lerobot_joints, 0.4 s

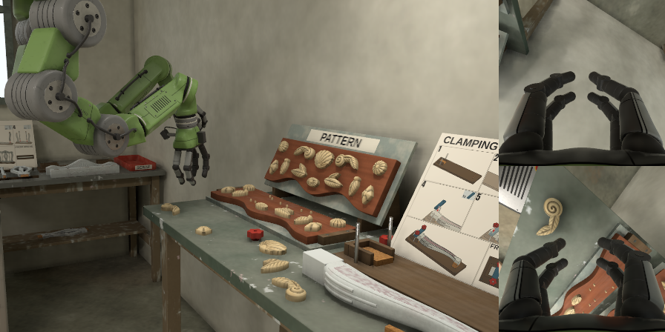R joints -29 -25 72 69 49 -133 42, 442 -1 98, 16 8 -98, 80 57 18, 47, tips 19 -31 147, 18 32 146, -18 32 147, -18 -32 147. L joints 11 -14 61 83 37 -114 -40, 585 300 206, 59 12 -80, -37 92 -13, 19, tips 19 17 147, 18 -18 147, -18 -18 147, -18 17 147. Torso joints 752. Base. Camera -111 -1268 371, 50 85 -17, 87 -50 2
{"right_j1.pos": -28.7, "right_j2.pos": -25.3, "right_j3.pos": 71.6, "right_j4.pos": 69.4, "right_j5.pos": 48.8, "right_j6.pos": -133.2, "right_j7.pos": 42.2, "right_grip.pos": 37, "right_thumb_x.pos": 18.6, "right_thumb_y.pos": -31.4, "right_thumb_z.pos": 146.6, "right_index_x.pos": 18.4, "right_index_y.pos": 31.8, "right_index_z.pos": 146.4, "right_middle_x.pos": -18.4, "right_middle_y.pos": 31.6, "right_middle_z.pos": 146.8, "right_ring_x.pos": -18.4, "right_ring_y.pos": -32.0, "right_ring_z.pos": 146.9, "left_j1.pos": 11.3, "left_j2.pos": -14.4, "left_j3.pos": 61.4, "left_j4.pos": 83.3, "left_j5.pos": 37.3, "left_j6.pos": -113.6, "left_j7.pos": -39.7, "left_grip.pos": 15, "left_thumb_x.pos": 18.8, "left_thumb_y.pos": 17.5, "left_thumb_z.pos": 147.1, "left_index_x.pos": 18.4, "left_index_y.pos": -17.9, "left_index_z.pos": 146.6, "left_middle_x.pos": -18.4, "left_middle_y.pos": -17.5, "left_middle_z.pos": 146.8, "left_ring_x.pos": -18.4, "left_ring_y.pos": 17.4, "left_ring_z.pos": 146.7, "t1.pos": 751.6, "forward.pos": 0.0, "left.pos": 0.0, "turn_left.pos": 0.0}

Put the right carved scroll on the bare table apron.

{"right_j1.pos": -34.0, "right_j2.pos": -30.5, "right_j3.pos": 78.1, "right_j4.pos": 60.2, "right_j5.pos": 52.5, "right_j6.pos": -137.8, "right_j7.pos": 71.1, "right_grip.pos": 38, "right_thumb_x.pos": 18.7, "right_thumb_y.pos": -31.5, "right_thumb_z.pos": 146.5, "right_index_x.pos": 18.4, "right_index_y.pos": 31.3, "right_index_z.pos": 146.2, "right_middle_x.pos": -18.4, "right_middle_y.pos": 31.9, "right_middle_z.pos": 146.0, "right_ring_x.pos": -18.4, "right_ring_y.pos": -32.2, "right_ring_z.pos": 147.0, "left_j1.pos": 11.3, "left_j2.pos": -14.6, "left_j3.pos": 62.3, "left_j4.pos": 82.7, "left_j5.pos": 37.4, "left_j6.pos": -113.8, "left_j7.pos": -39.6, "left_grip.pos": 16, "left_thumb_x.pos": 19.0, "left_thumb_y.pos": 18.2, "left_thumb_z.pos": 147.5, "left_index_x.pos": 18.4, "left_index_y.pos": -17.6, "left_index_z.pos": 146.5, "left_middle_x.pos": -18.4, "left_middle_y.pos": -17.1, "left_middle_z.pos": 146.7, "left_ring_x.pos": -18.4, "left_ring_y.pos": 17.1, "left_ring_z.pos": 146.6, "t1.pos": 748.7, "forward.pos": 0.0, "left.pos": 0.1, "turn_left.pos": 0.0}
